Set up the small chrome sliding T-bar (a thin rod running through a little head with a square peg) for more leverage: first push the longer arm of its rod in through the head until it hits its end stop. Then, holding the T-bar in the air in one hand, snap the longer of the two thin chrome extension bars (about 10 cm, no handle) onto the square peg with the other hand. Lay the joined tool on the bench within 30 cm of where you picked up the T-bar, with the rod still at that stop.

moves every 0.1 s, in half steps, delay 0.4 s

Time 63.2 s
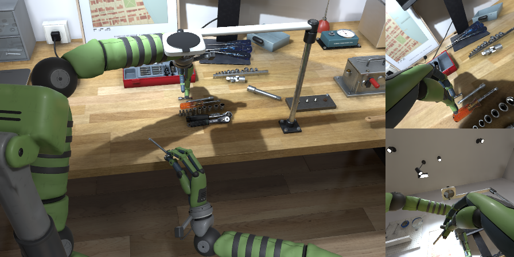C542 R487691435438476574545411509006t515531646i523554645m506550644e595711354 L500695518501600494515494401018t515476647i523443643m506443644e420629438

hold
hold
hold
L500510500500498500500t500498500i501501501m500502500
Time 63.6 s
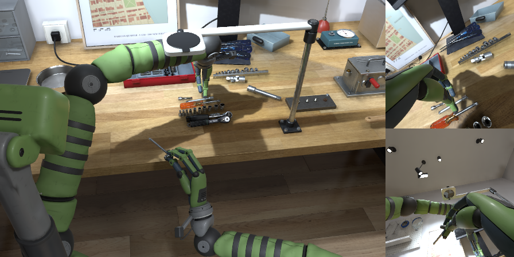C542 R487691435438476574545411509006t515531646i523554645m506550644e595711354 L513698521501600493521493402018t515476647i523443643m506443644e436638445

L499522503i500501500m500501500
L499532503500496500500t500494500i500503499m500502499
L499532503t500500499i500501500m500501500
L500524500t500497500i500503500m500502500
Lt500501500i500499501m500500501
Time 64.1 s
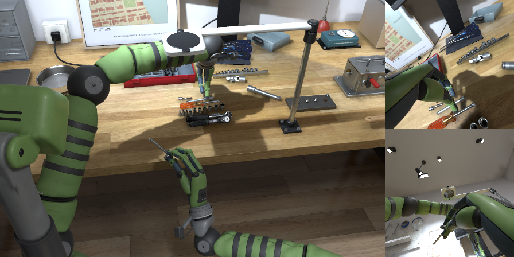C542 R487691435438476574545411509006t515531646i523554645m506550644e595711354 L514698521501600493521493402018t515476647i523443644m506443644e437639446

Li500499500m500499500
Lt500498500i500502500m500503500
Lt500496499i500505500m500505500
Lm500505500
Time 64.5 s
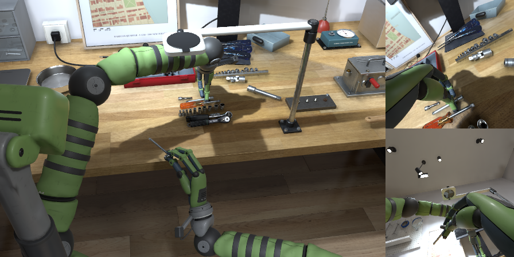C542 R487691435438476574545411509006t515531646i523554645m506550644e595711354 L514703522502600493523493403013t515473646i523445644m506445644e438640446

Lt500495500i500505500m500505500
Lt500499500i500501499m500501499
Lt500495500i499502499m500502499
Lt501490500i499504498m500502498
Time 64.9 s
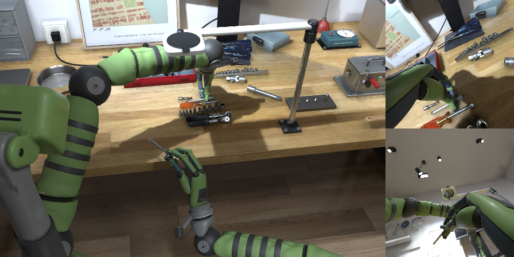C542 R487691435438476574545411509006t515531646i523554645m506550644e595711354 L514704522502600493523493403008t515471646i523448644m506448644e438640447

Lt501489499
Li499505498m500503498
hold
Lt501491500
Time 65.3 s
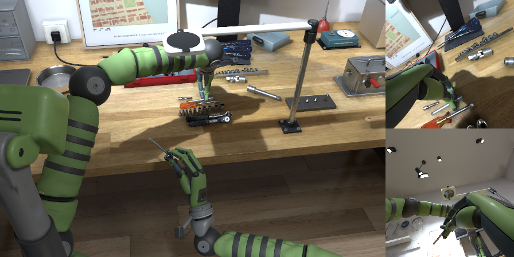C542 R487691435438476574545411509006t515531646i523554645m506550644e595711354 L514704522502600493523493403005t515470646i523450643m506450644e438640447

hold
hold
L511498500
L522500502
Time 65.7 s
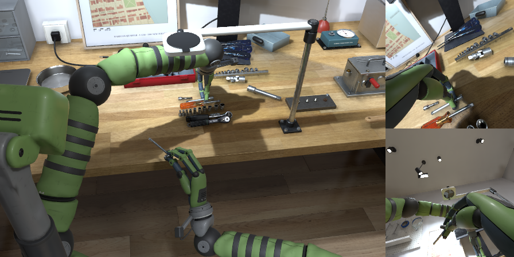C542 R487691435438476574545411509006t515531646i523554645m506550644e595711354 L514704522502600493523493403003t515468646i523450643m506450643e438640447

L532500505
L534500506
L536498506
L533500509500502500500
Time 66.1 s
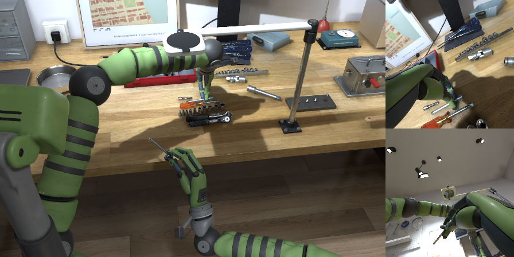C542 R487691435438476574545411509006t515531646i523554645m506550644e595711354 L514704522502600493523493403003t515468646i523450643m506450643e438640447

L524500523502506499500
Rt502509500m500501501 L511498541502512499500
L500498551502516499500
L488500554500516500500
